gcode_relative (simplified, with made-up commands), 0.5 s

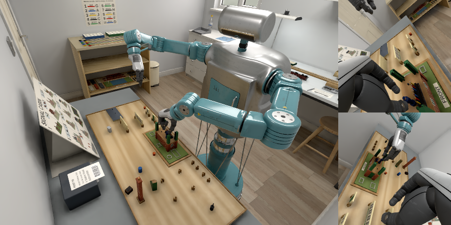R 484 -255 233, 0 0 -100, 34 94 0, 7, tips 16 31 125, 16 63 125, 6 44 74. L 494 23 129, 1 -3 -100, -27 96 -3, 9, tips 16 -30 125, 15 -64 126, 7 -44 70. Base. Camera 844 542 680, -46 -66 -59, -84 54 4

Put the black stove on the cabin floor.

T1 G91 G1 X0.0 Y0.0 Z0.0 A0.0 B0.0 C0.0 S6.8
T2 G91 G1 X-0.1 Y0.2 Z11.6 A0.0 B0.0 C0.0 S8.7
T2 M100 (middle) -0.9 0.2 2.9
